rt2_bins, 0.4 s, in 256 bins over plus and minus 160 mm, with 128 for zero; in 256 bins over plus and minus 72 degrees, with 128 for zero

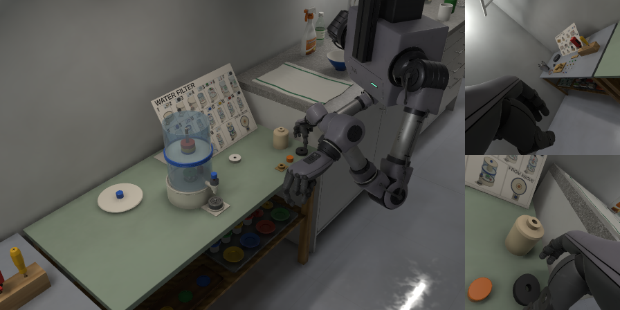R 95 -391 75, 0 0 -100, -7 -100 0, 78, tips 15 0 125, 25 93 126, 5 93 125, -11 40 66, -27 38 60. L 494 360 437, 25 26 -93, -97 -1 -26, 24, tips 15 -27 124, 22 -67 126, 5 -66 125, -11 -40 66, -27 -38 59. Base. Camera 945 1213 1245, -25 -78 -57, -95 33 -3

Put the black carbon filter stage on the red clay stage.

0 124 126 110 128 128 126 47 128 128 128 128 128 128 128 128 128 128 128 128 128 128 128 128 128 128 128 128 128 190 128 128 128 128 128 128 128 128 128 128 128 128 128 128 128 128 128 128
